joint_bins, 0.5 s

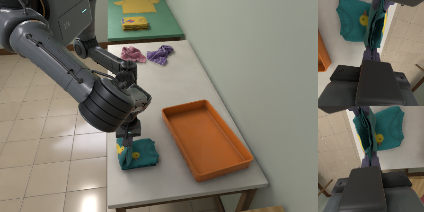R joints 69 28 -123 109 -48 -21 54, 257 -100 159, -13 14 -98, 94 34 -8, 9. L joints -17 5 -29 108 -57 -83 16, 219 4 158, -1 -19 -98, -94 -34 8, 7. Torso joints 657. Base. Camera 507 -782 933, -13 76 -63, 98 18 0

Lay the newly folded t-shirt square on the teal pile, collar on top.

122 110 132 84 125 159 116 12 142 108 161 93 107 133 114 13 129 128 128 128
